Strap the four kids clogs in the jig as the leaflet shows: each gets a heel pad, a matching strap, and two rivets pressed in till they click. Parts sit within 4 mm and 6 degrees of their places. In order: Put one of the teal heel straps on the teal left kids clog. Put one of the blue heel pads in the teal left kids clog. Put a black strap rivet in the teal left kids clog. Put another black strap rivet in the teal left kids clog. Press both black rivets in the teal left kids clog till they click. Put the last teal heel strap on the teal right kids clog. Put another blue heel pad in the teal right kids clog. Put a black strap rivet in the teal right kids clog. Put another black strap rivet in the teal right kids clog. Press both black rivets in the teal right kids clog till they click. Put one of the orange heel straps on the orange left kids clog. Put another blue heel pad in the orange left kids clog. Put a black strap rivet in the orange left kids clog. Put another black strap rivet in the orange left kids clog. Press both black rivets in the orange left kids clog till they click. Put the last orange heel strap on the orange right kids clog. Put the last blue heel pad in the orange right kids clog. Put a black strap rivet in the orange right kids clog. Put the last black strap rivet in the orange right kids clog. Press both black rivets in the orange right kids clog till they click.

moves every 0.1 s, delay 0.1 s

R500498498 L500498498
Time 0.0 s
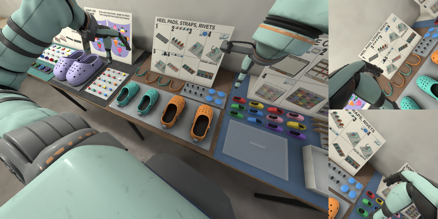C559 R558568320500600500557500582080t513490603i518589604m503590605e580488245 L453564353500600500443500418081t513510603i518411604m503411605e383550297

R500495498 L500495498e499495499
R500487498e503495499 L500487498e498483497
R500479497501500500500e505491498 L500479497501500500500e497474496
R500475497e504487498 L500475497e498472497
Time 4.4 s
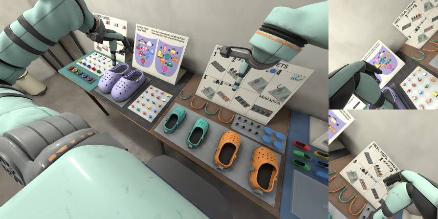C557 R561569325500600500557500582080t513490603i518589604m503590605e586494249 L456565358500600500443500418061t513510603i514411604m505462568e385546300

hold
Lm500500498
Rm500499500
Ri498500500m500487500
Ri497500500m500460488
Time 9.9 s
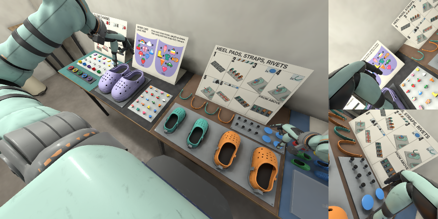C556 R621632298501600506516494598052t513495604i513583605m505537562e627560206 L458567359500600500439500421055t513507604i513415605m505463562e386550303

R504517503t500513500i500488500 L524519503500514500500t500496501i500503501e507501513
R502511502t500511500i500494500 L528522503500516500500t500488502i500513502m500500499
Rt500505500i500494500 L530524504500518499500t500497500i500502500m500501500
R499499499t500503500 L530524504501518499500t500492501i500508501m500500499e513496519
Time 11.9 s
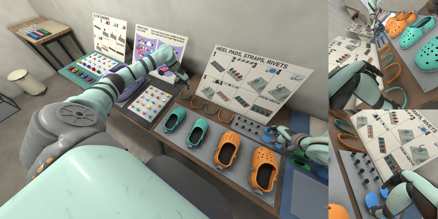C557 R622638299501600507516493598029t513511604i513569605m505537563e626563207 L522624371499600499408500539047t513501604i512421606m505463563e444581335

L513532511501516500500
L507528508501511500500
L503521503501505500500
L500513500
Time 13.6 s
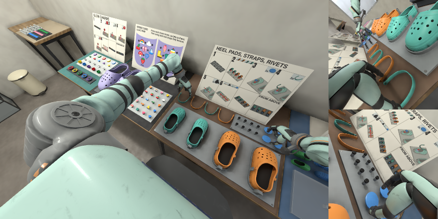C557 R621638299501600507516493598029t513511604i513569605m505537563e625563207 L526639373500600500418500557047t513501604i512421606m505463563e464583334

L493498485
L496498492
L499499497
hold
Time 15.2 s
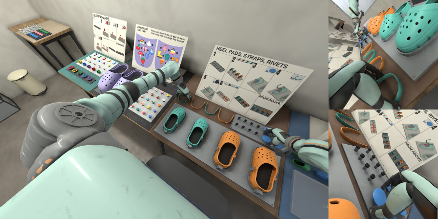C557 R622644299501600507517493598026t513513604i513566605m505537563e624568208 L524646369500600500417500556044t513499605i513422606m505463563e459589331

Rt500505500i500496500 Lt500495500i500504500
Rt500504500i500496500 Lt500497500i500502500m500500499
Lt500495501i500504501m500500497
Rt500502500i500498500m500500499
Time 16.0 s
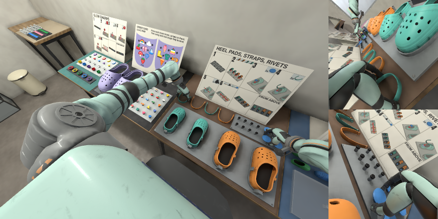C557 R621643299501600507517493598019t513517604i513562605m505537560e625567207 L524645369500600500417500556041t513497604i513424605m505463558e458589331

R492470497499502499500 L497476495
R485462496499503500500m500500497 L494469492
R475460497499504501500 L493467489
R465464500499505500500 L493468489499501500500
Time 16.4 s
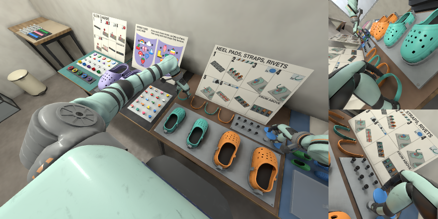C557 R617630298501600506520494598019t513518604i512562605m505537557e626562205 L523635366500600501417499556041t513497605i513424605m505463556e452587332

R457475504499505500500 L494475491
R452484508499505501500e497504524 L496484494
R450491510499505501500 L498492497
R450495510499504500500
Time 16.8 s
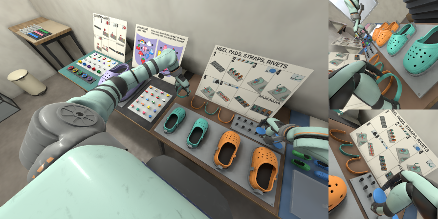C556 R597621300501600505528495596019t513518604i512562605m505537556e626560210 L521626363500600501417499556041t513497605i513424605m505463556e446584334

R449496510499504500500 L500498499
R449496510499504500500
R449496510500504500500 Lt501494500i499505500
R449496511500504500500e476511543
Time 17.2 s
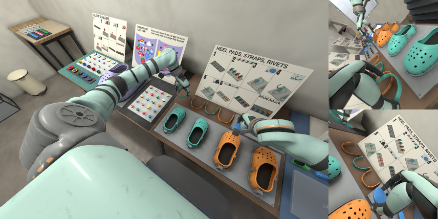C557 R572619306501600504535496594019t513518604i512562605m505537556e618569231 L521626363500600500417500556041t513497605i513424605m505463556e446584334

R450497510499505501500e471509544
R450496510499505500500e468509541
R450496510500504500500e464508539
R450497510500504501500e462506537
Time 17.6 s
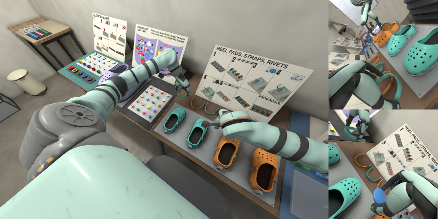C557 R553619310501600502541497591019t513518604i512562605m505537556e608572245 L521626363500600500417500556041t513497604i512424605m505463556e446584334

R450496510500504501500
R450496510500504500500
R450497509500504500500
R450497509500504501500
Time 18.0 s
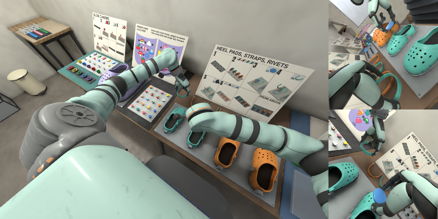C557 R530618315501600502547498588019t513518604i512562605m505537556e589574260 L521626363500600500417500556041t513497604i512424605m505463556e446583334

R451500509499505501500e450497520
R453505508500505500500e451487519
R462517505500504500500e460484515
R474526502500503501500e470489509
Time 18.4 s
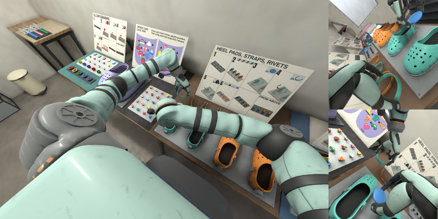C557 R507622320501600500554499584019t513518604i512562605m505537556e563570272 L521626363500600500417500556041t513497604i512424605m505463556e447584334

R487524500501502502500e481493505
R497518499501501501500
R500509499
hold
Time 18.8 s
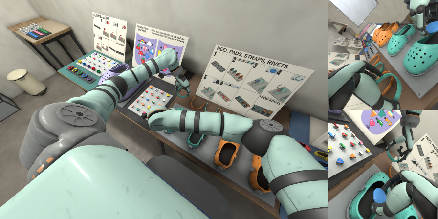C557 R503631320500600500556499583019t513518604i512562605m505537556e557569273 L521626363500600500417500556041t513497604i512424605m505463556e447584334

Lt499495500i501506501
hold
R501500498
R501509498
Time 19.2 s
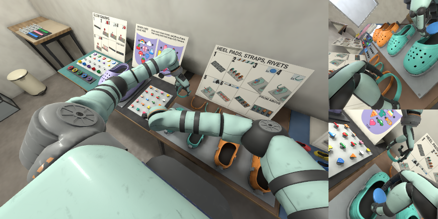C557 R503631320500600501556499583019t513518604i512562605m505537556e558570272 L521626363500600500417500556041t513497604i513424605m505463556e447584334

R501517499500501500500
R501518499t499505499i501494499
R500514499500500501500e497512495
R500507499500500501500e499510496
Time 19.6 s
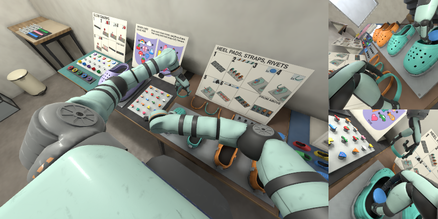C557 R503639321500600500556500583019t512518604i513562605m505537556e556574271 L521626363500600500417500556041t512497604i513424605m505463556e447584334

hold
R501499499
hold
Rt501504500i501496500
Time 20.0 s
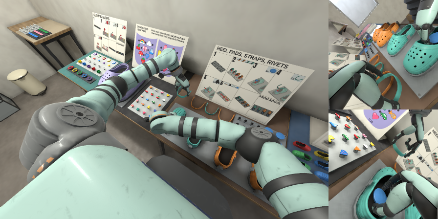C557 R504640321500600500556500583019t511517604i513562605m505537556e556575270 L521626363500600500417500556041t512497604i513424605m505463556e447584334

Rt500501500i500499500
Rt500499500i500501500
Rt500499500i500501500
Rt500498500i500502500
Rt500498500
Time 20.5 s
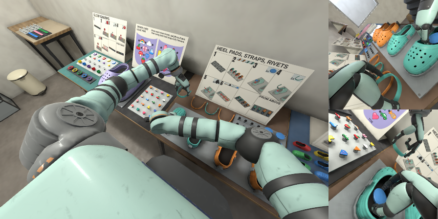C557 R504640321499600500556500583021t511516604i513563605m505537556e556575270 L521626363500600500417500556041t512497604i513424605m505463556e447584334

Lt501495500
Rt500498500m500500502
R500498498499500500500t501499500m500500504
R501497499493500504500t501499500i500501500m500500505
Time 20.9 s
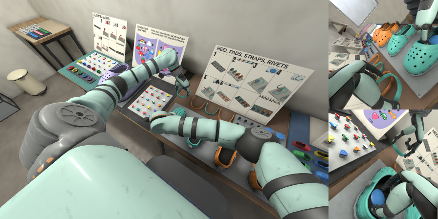C557 R504640321499600500557500583024t511514604i513565605m505537556e556575270 L521626363500600500417500556041t513497604i513424605m505463556e447584334

R502495501488500508500t501499500m500500504
R502495500486500510500e507493503
R501495499486500511500e505489505
R499496497487500510500e503488504
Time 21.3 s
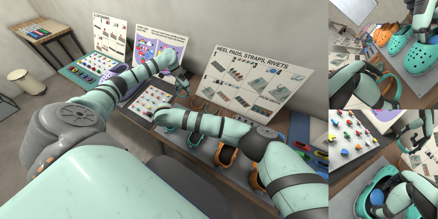C557 R504638321490598484556519581025t512513604i513565605m505536561e558574271 L521626363500600500417500556041t513497604i513424605m505463556e447584334

R498496496488500508500e501489504
R498497495492500505500e500495502
R498498494495500503500
hold
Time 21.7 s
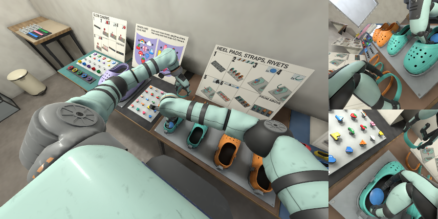C557 R502637319478592467552539576025t512513604i513566605m505536562e560569272 L521626363500600500417500556041t513497604i513424605m505463556e447583334

R499497497
R500489498502500499500e501488504
R501479500503500498500e502476507
R501475500505500497500m500500501e502475506
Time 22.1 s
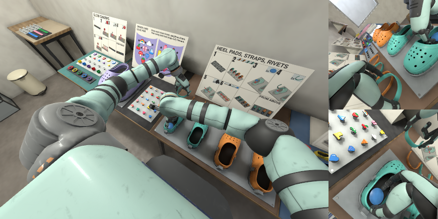C557 R502634318478592468552539576025t512513604i513566605m505536562e560564274 L521626363500600500417500556041t513497604i513424605m505463556e447584334

R500476498506500496500
R500485497504500497500
hold
hold
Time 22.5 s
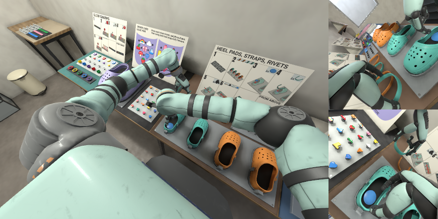C557 R502627318482595474554531578025t512513604i513566605m505536562e561558275 L521626363500600500417500556041t513497604i513424605m505463556e447584334

hold
R509493498499501498500t501505500i500495500 Lt501490500i500509500m500500499
R520487498499502496500 Lt501489500i500511500m500499498
R531483497498503495500t500505500i500495500 Lt501487500i500512500
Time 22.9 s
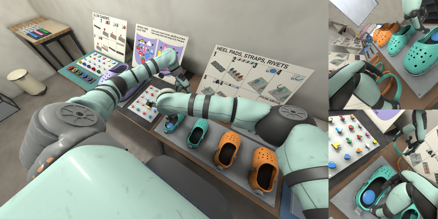C557 R505625318484595474555531577022t513515604i513563605m505536562e564556275 L521626363500600500417500556041t513497604i513424605m505463555e447584334

R540482495497504493500t500504500i500495500 Lm500499498
R546485493496505492500t500504500i500495500
R549489493496505491500t500504500
R550493493495505491500t500501500i500499500
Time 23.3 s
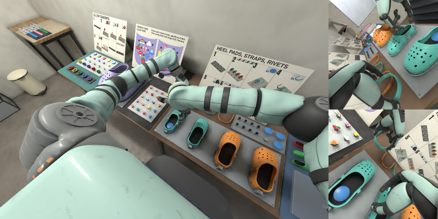C557 R521619317491595471562528573015t513519604i513558605m505536562e572549274 L521626363500600500417500556041t514497604i512425605m505462553e447584334

R551497492495505491500t500505499i500495499m500500499
R551499491496504491500t500501500i500499500m500501500e525496490
R551501490496504492500t500504499i500495499m500500499 L499497498
R551502490496505492500t500499500i500501500m500500501 L495492491
